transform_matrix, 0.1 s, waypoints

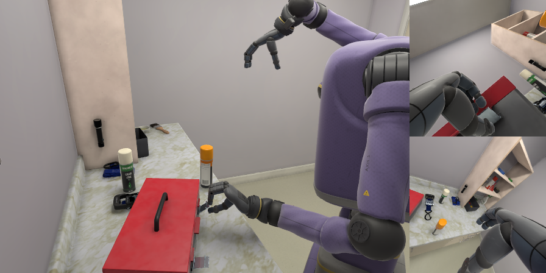R 409 61 458, 0 0 -100, 100 0 0, 83, tips 17 -11 104, 26 92 107, 7 92 107. L 430 375 108, 82 45 -35, -30 -18 -94, 16, tips 16 -2 105, 26 -33 95, 7 -33 95. Camera 88 943 573, 49 -79 -37, -85 -53 0
right matrix: -0.001 1.000 -0.001 0.409 1.000 0.001 -0.001 0.061 -0.001 -0.001 -1.000 0.458; gripper: 0.083; thumb: 0.017 -0.011 0.104; index: 0.026 0.092 0.107; middle: 0.007 0.092 0.107
left matrix: 0.485 -0.299 0.821 0.430 -0.874 -0.184 0.450 0.375 0.016 -0.936 -0.351 0.108; gripper: 0.016; thumb: 0.016 -0.002 0.105; index: 0.026 -0.033 0.095; middle: 0.007 -0.033 0.095

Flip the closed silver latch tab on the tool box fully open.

right matrix: -0.001 1.000 -0.001 0.410 1.000 0.001 0.000 0.061 0.000 -0.001 -1.000 0.458
left matrix: 0.486 -0.297 0.822 0.430 -0.874 -0.183 0.450 0.375 0.017 -0.937 -0.349 0.108; gripper: 0.017; thumb: 0.017 -0.001 0.105; index: 0.026 -0.034 0.095; middle: 0.007 -0.033 0.094
